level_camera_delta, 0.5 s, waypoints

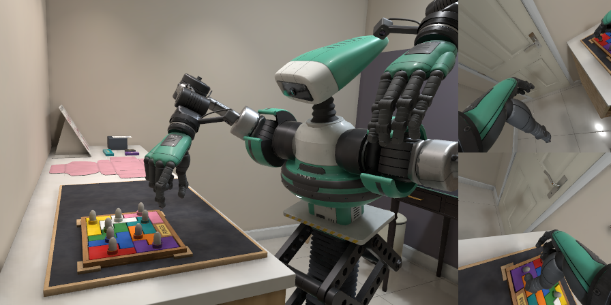R -106 209 669, 0 100 0, -36 0 -93, 41, tips 14 8 117, 15 86 118, 6 43 74, -10 41 63, -21 38 58. L 246 40 491, 0 100 0, 77 0 63, 96, tips 15 12 123, 21 -106 124, 4 -106 125, -13 -107 122, -28 -104 102. Base. Camera 348, 1 16 99, 100 -4 0

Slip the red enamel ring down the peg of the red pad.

R524500506500498500499t502500500i500500500m500500500r500500503l500500502 L500500500500500500500 B500500500
